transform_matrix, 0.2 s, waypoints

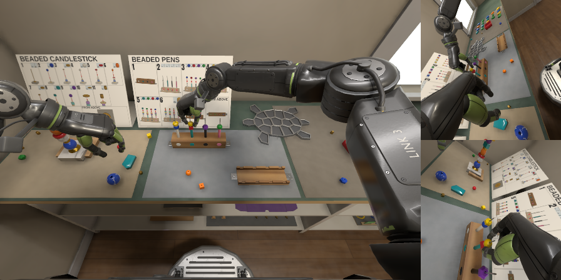R 553 78 126, -1 0 -100, 37 93 -1, 10, tips 16 29 124, 16 62 126, 7 45 64, -10 42 58, -22 41 52. L 382 280 180, 1 0 -100, -34 94 0, 17, tips 15 -24 125, 15 -69 125, 6 -43 74, -10 -40 66, -21 -40 59. Base. Head 0 50. Camera 100 2 567, 64 0 -77, 0 -100 0
right matrix: -0.930 0.368 -0.008 0.553 0.368 0.930 -0.004 0.078 0.006 -0.006 -1.000 0.126; gripper: 0.010; thumb: 0.016 0.029 0.124; index: 0.016 0.062 0.126; middle: 0.007 0.045 0.064; ring: -0.010 0.042 0.058; little: -0.022 0.041 0.052
left matrix: -0.939 -0.344 0.005 0.382 -0.344 0.939 0.003 0.280 -0.006 0.001 -1.000 0.180; gripper: 0.017; thumb: 0.015 -0.024 0.125; index: 0.015 -0.069 0.125; middle: 0.006 -0.043 0.074; ring: -0.010 -0.040 0.066; little: -0.021 -0.040 0.059
base: 0.000 0.000 0.000
head: 0.001 0.874

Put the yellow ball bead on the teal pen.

right matrix: -0.930 0.368 -0.008 0.553 0.368 0.930 -0.003 0.078 0.006 -0.006 -1.000 0.126; gripper: 0.015; thumb: 0.015 0.024 0.124; index: 0.015 0.068 0.126; middle: 0.007 0.045 0.065; ring: -0.010 0.041 0.059; little: -0.021 0.041 0.053
left matrix: -0.939 -0.344 0.005 0.381 -0.344 0.939 0.003 0.280 -0.006 0.001 -1.000 0.180; gripper: 0.018; thumb: 0.016 -0.024 0.125
